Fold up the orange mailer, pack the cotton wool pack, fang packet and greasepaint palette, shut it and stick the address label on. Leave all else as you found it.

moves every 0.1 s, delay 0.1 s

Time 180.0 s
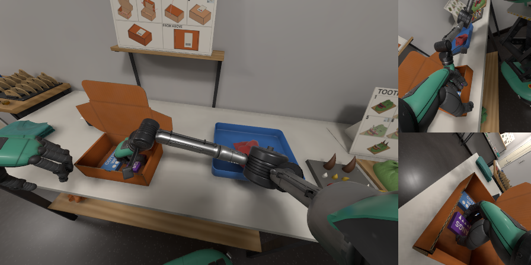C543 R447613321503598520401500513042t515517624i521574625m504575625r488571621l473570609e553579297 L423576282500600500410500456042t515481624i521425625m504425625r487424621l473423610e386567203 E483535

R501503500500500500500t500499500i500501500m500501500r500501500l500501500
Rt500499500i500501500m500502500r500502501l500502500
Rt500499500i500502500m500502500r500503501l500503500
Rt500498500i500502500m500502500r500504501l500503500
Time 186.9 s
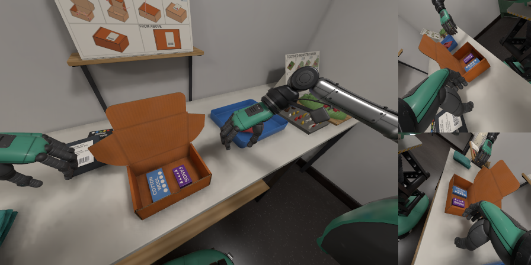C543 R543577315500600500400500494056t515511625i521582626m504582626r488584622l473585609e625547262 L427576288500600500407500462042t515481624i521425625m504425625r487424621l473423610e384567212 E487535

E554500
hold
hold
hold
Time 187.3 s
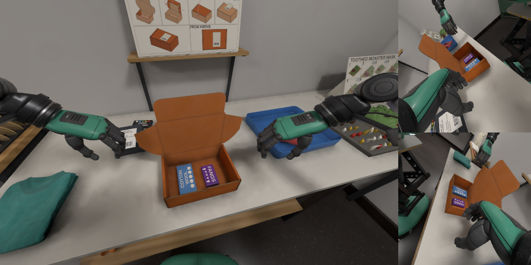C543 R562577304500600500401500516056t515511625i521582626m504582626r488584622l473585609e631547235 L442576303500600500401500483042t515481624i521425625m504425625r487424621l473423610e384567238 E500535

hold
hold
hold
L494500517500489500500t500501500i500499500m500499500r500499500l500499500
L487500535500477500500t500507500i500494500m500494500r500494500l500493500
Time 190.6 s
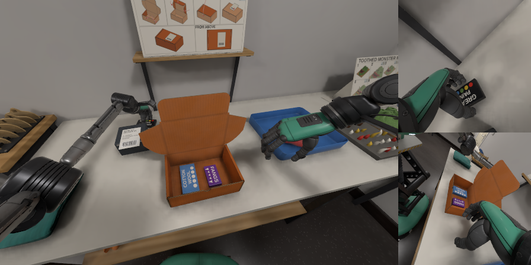C543 R562577304500600500401500517056t515511625i521582626m504582626r488584622l473585609e631547235 L435617387500600500501500400072t515496625i521409625m504409625r487408622l473407608e421571280 E500535

L500501499
L500500499
L500499499t500496500i500503500m501503500r500503500l500508502
L500499500t500493500i500506500m500505500r500505500l500510502
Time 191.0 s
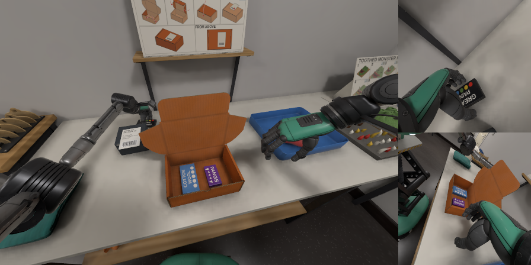C543 R562577304500600500401500517056t515511625i521582626m504582626r488584622l473585609e631547234 L435617387500600501501501400074t515498624i521410625m504409625r487409622l473409608e421572279 E500535

L500499500t500493500m500505500r500505500
Lt500493500i500506500m500505500r500505500l500505500
Lt500494500i500505500m500505500r500505500l500504500
Lt500494500i500505500m500505500r500505500l500504500
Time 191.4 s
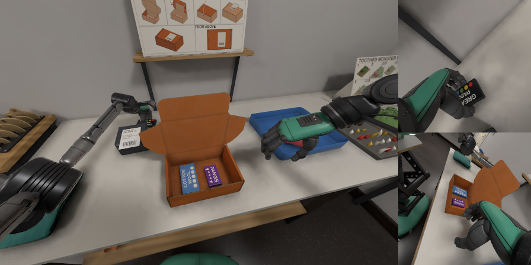C543 R562577304500600500401500517056t515511625i521582626m504582626r488584622l473585609e631547234 L435616387500600500501500400058t515489624i521418625m504416625r488416622l473419609e421571279 E500535

Lt500495500i500505500m500505500r500505500l500504500
Lt500501500i500505500m500505500r500505500l500504500
Li499500500m500504500r500505500l500504500
Li500499500m500505500r500505500l500504500
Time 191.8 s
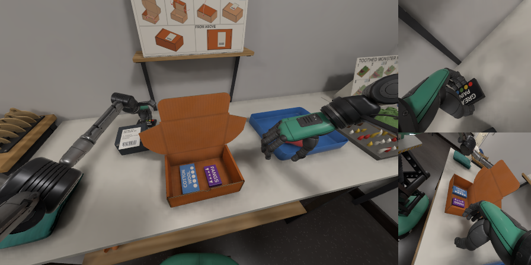C543 R562577304500600500401500517056t515511625i521582626m504582626r488584622l473585609e631547234 L435616387500600500501500400053t515489624i521421625m504421625r488421622l473424609e421571279 E500535

Lm500504500r500505500l500504500
Lt500493500i500503500m500499500r500501500l500499500
Lt500484499i500508499m500500499r500501500
Lt501477497i500511498m500503499r500502500
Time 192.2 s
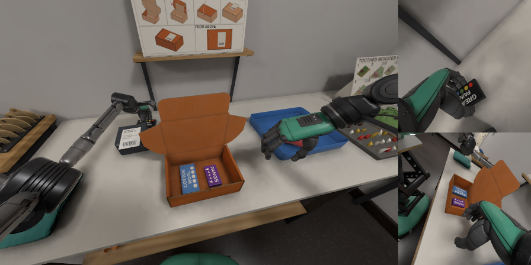C543 R562577304500600500401500517056t515511625i521582626m504582626r488584622l473585609e631547234 L435616387500600500501500400051t516488624i521422625m504421625r487423622l473425609e421571279 E500535

Li500510499m500506499r500503499
Lt500479497i500512499m500507499r500504499l500501500
L500497500
L500488500
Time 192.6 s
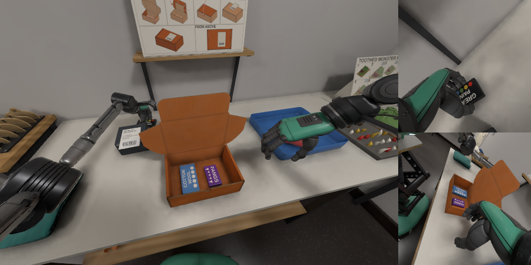C543 R562577304500600500401500517056t515511625i521582626m504582626r488584622l473585609e631547234 L435616387500600500501500400050t516487624i521422626m504422625r487423622l473425609e421571279 E500535

L500476499
L499461499
L497450497
L495442491
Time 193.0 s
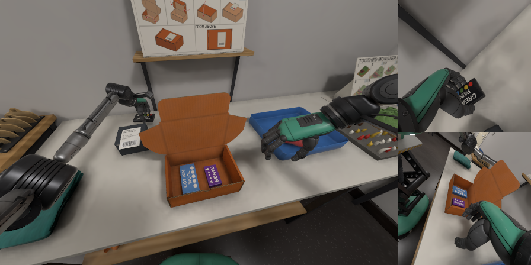C543 R562577304500600500401500517056t515511625i521582626m504582626r488584622l473585609e631547234 L435601387500600501501501400050t516487624i521422626m504422625r487423622l473425609e418567280 E500535

L493443483500503500500
L490456466500514500500e469495483
L488472450500524500500e459502470
L486483440499529500500
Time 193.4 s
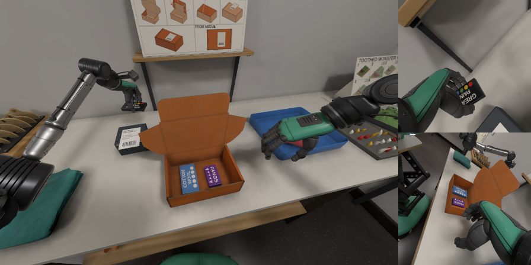C543 R562578304499600500401499517056t515511625i521582626m504582626r488584622l473585609e630547234 L431582373500600502483502401050t516487624i521422626m504422625r487423622l473425609e406566273 E500535

L487487438499529500500
L489489437499529500500t499479497m501506499r501503500
L492490437499529500500
L502493438498530499500
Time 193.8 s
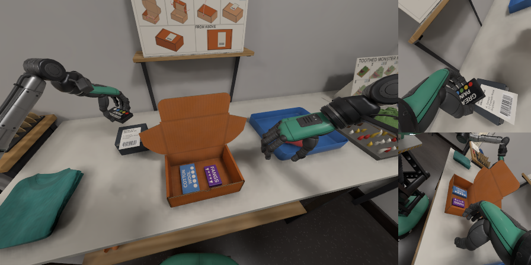C543 R562577304499600500401499517056t515511625i521582626m504582626r488584622l473585609e631547234 L426577347499600502444501417050t515487624i521422626m504422625r488422622l473425609e391566255 E500535

L514497439498530499500
L524500441498530500500
L529501444499529500500
L531502446499528500500
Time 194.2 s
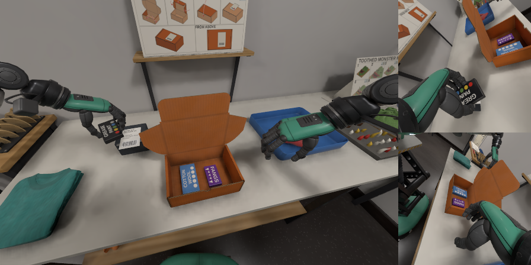C543 R562577304500600500401500517056t515511625i521582626m504582626r488584622l473585609e631547234 L435576322500600502414501448050t515487624i522422626m504422625r488422622l473425609e385565242 E500535

L530503448498527499500
L525502455498523499500
L519501466499518499500
L511501481499510500500
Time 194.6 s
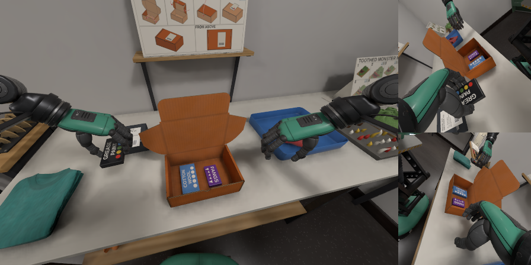C543 R562577304500600500401500517056t515511625i521582626m504582626r488584622l473585609e631547234 L445577303500600501402501479050t515487624i522422626m504422625r488422622l473425609e384567237 E500535

L504501493499504500500
hold
L500500500
hold
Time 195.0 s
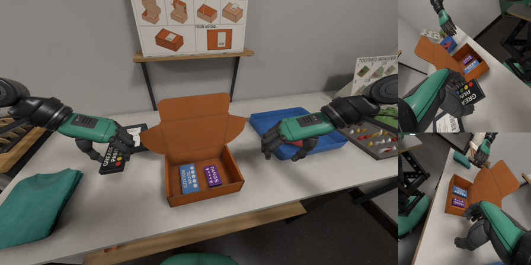C543 R562577304500600500401500517056t515511625i521582626m504582626r488584622l473585609e631547234 L446577301500600500401500483050t515487624i522422626m504422625r488422622l473425609e384567237 E500535

B496496505
B489488514
B481480524
B475473531
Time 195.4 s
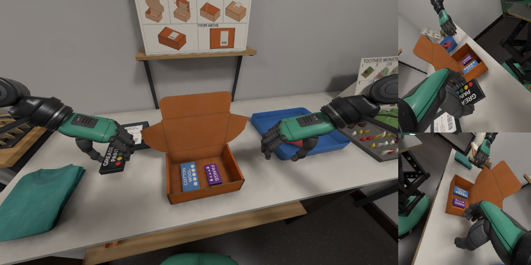C544 R562577303500600499401500517056t515511625i521582626m504582626r488584622l473585609e631547233 L447578301501600500402501483050t515487624i522422626m504422625r488422622l473425609e385567236 E500535

B471468537
B470465540
B470466540
Lt501479497i499511498r500504499 B472468537
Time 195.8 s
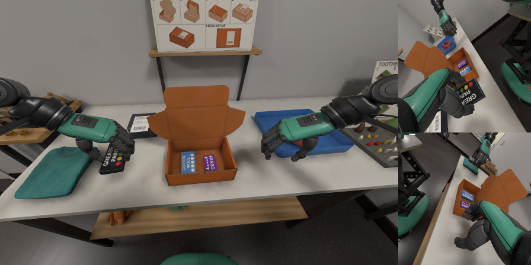C543 R562577304500600500401500517056t515511625i521582626m504582626r488584622l473585609e630547235 L446577301500600500402500483050t515487624i522422626m504422625r488422622l473425609e384567237 E500535

B476473531
B482480523
B489489513
hold
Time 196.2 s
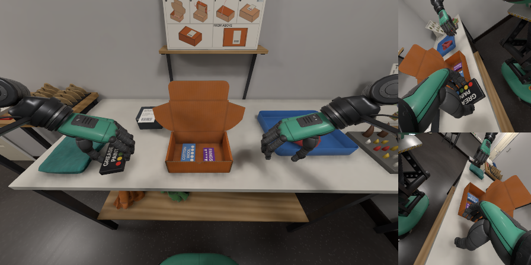C543 R562577304499600500401499517056t515511625i521582626m504582626r488584622l473585609e630547235 L446577301500600501402500483050t515487624i521423625m504422625r488423622l473425609e383567238 E500534

hold
hold
hold
hold
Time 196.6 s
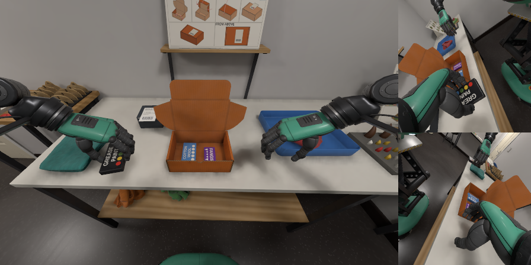C543 R562577304500600500401500517056t515511625i521582626m504582626r488584622l473585609e631547234 L446577301500600500402500483050t515487624i521423625m504422625r488423622l473425609e384567237 E500535

L515502507500501500500
L529507517500503500500
L540509524500504500500
L545509526500505500500
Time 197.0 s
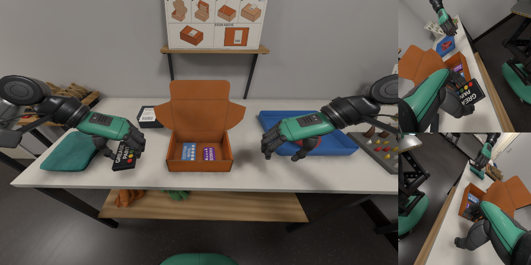C543 R562577304500600500401500517056t515511625i521582626m504582626r488584622l473585609e631547234 L457580307500600500401500486050t515487624i521423625m504422625r488423622l473425609e389569248 E500535

L548509526501505500500
L548509526501505500500
L548509526501505499500
L547509526501505499500
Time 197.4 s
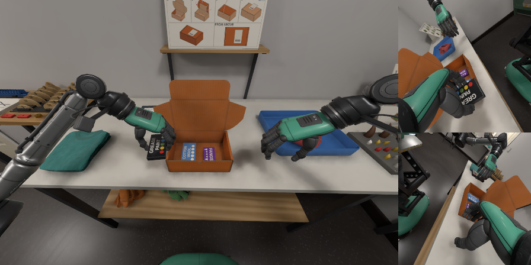C543 R562577304500600500401500517056t515511625i521582626m504582626r488584622l473585609e631547234 L477584318500600499400500494050t515487624i521423625m504422625r488423622l473425609e404574265 E500535

L542509523501504500500
L536507520501503500500
L528505515501503499500
L520503511
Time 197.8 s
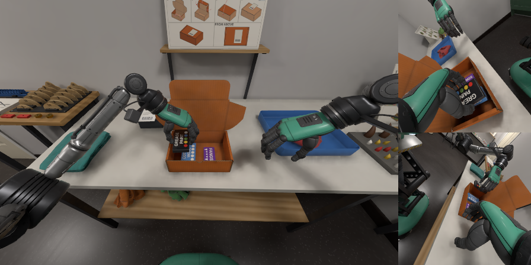C543 R562577304500600500401500517056t515511625i521582626m504582626r488584622l473585609e630547234 L492587327499600500400499499050t515487624i521423625m504422625r488423622l473425609e417574275 E500535

L510502506
hold
L501500499
hold
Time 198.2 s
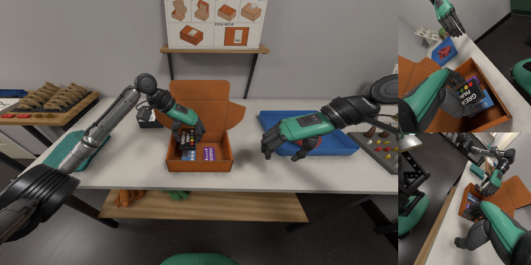C543 R562577304500600500401500517056t515511625i521582626m504582626r488584622l473585609e631547234 L495588328500600500400500500050t515487624i521423625m504422625r488423622l473425609e419575277 E500535

L500502501
L499516505500501500500
L498531509
L498540507500501500500
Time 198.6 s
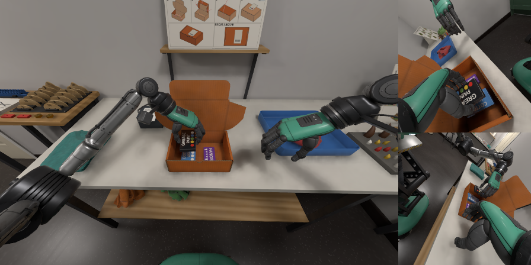C543 R562577304500600500401500517056t515511625i521582626m504582626r488584622l473585609e631547234 L495595330500600500400500501050t515487624i521423625m504422625r488423622l473425609e420576276 E500535

L499540503
L500533500
L499523500t500484498i500508499m500504499r500502500
L499512500t500494500i500503500m500502500r500501500
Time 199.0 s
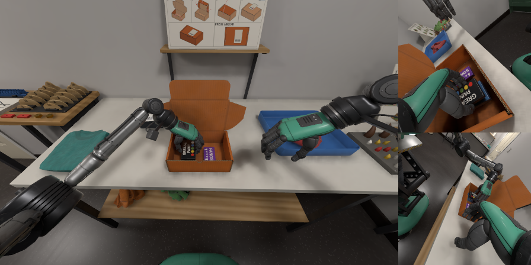C543 R562577304500600500401500517056t515511625i521582626m504582626r488584622l473585609e631547234 L494609331500600500400500501050t515487624i521422625m504422625r488423622l473425609e420581272 E500535

Lt500501500i500499500m500499500r500499500l500499500
Lt500501500i500499500r500499500l500498500
Lt500501500i500498500m500498500r500498500l500497500
Lt500502500i500498500m500497500r500497500l500497500
Lt500505500i500494500m500494500r500493500l500493500
Lt500504500i500494500m500494500r500493500l500489500
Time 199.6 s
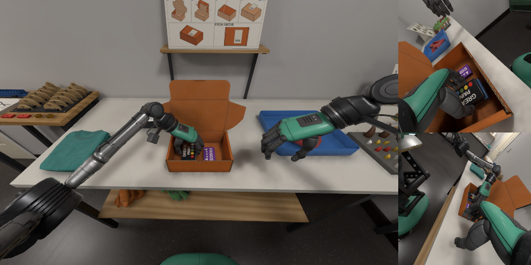C543 R562577304500600500401500517056t515511625i521582626m504582626r488584622l473585609e631547234 L494610331500600500400500501056t515490624i521420626m504419625r487420622l473422610e420581272 E500535

Lt500502500
Lt500499500
L500497500
L500486500l499499500
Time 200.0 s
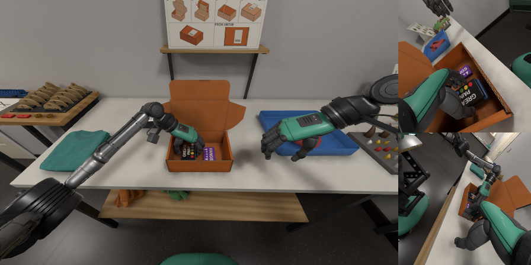C543 R562577304500600500401500517056t515511625i521582626m504582626r488584622l473585609e631547234 L494610331500600500400500501064t515493624i521414626m504414625r487414622l473412609e420581272 E500535

L501473499l499500500
L501460495
L500453491l500499500
L499456486l501500500
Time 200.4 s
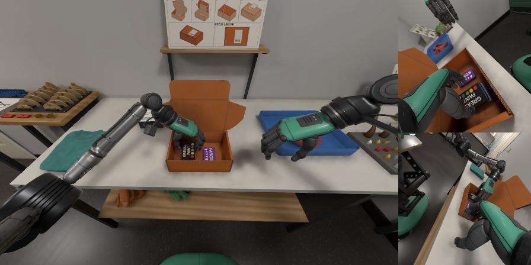C543 R562577304500600500401500517056t515511625i521582626m504582626r488584622l473585609e631547234 L495597330500600500400500501063t515492624i521414626m504414625r487414622l472412609e419577275 E500535

L499465484
L500480489l500499500
hold
hold
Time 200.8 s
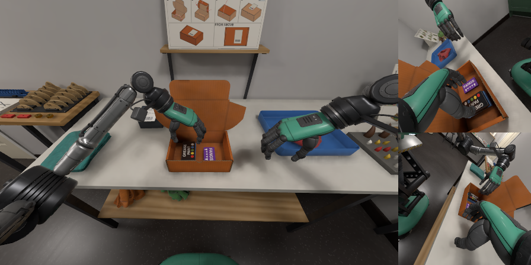C543 R562577304500600500401500517056t515511625i521582626m504582626r488584622l473585609e631547235 L494585325500600500400500501063t515492624i521414626m504414625r487414622l473411609e418575276 E500535

hold
hold
R496493515507492502500t500498500i500503500m500503500r499502500l500503500 L484490497506506498500t500503500i500497500m500497500r500497500l500498499
R492487530514483504500t500492500i500508500m500509500r499508500l500508499 L468480494511512496500t500508500i500492500m500491500r500491500l500493497
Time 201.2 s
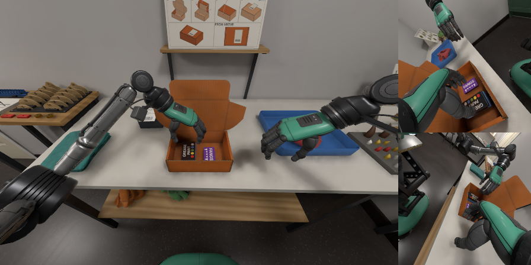C543 R562577304499600501401499515056t515511625i521582626m504582626r488584622l473585609e630550237 L494585325500600501400500502063t515492624i521414626m504414625r487414622l473411609e416574275 E500535

R489483538518479505500t500488500i500512500m500512500r500512500l500510497 L457474493515515494500t500509500i500492500
R488482541519477505500r500509500 L452471494516517493500t500506500
R489482543520477505500 L451470500518519493500l499495498
R489482543520477505500 L454472510519520493500
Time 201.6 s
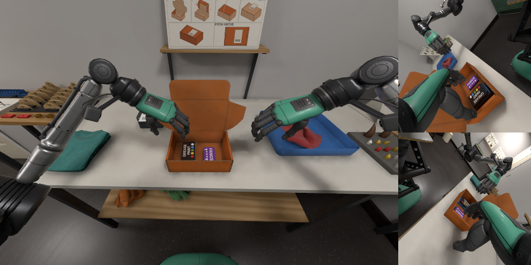C543 R557570322487596525402492482079t515500625i521594626m504594626r487595622l473595607e620562254 L476573323512597523404506526080t515501624i521406626m504406625r487405622l473408608e404572267 E500535

R490483543520477505500 L465477527519520493500
R489484543520477505500 L476483543519520493500
R486490540519478505500 L486490550518519493500
R480498535516481504500 L496497547517517494500
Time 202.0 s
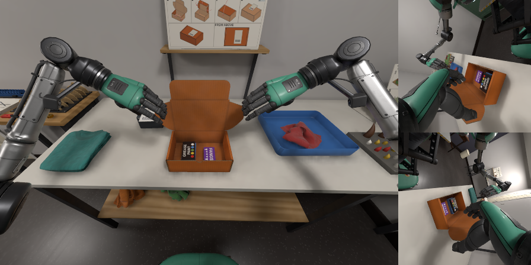C543 R552562341468584544415495448081t515499624i521595626m504594626r487595622l473596606e607563270 L463564338532585542416505554081t515501624i521406626m504405625r487405622l473406607e406568272 E500535

R473508524510489503500 L513508533511511497500
R468516513e485505509 L527518518
R472518505 L529519508
R479514502 L523515503
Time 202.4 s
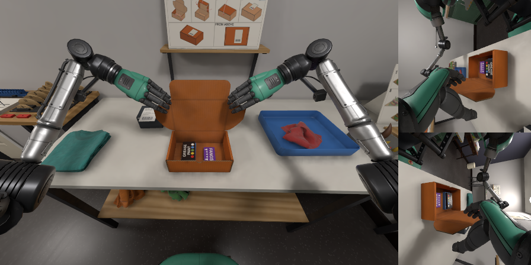C543 R539567351458577548424498436081t515499624i521595626m504594626r487595622l473596606e599564276 L470568350542578547424501565081t515501624i521406626m504405625r487405622l473406607e414568277 E500535

R489508500 L512508501
R496502500
hold
hold
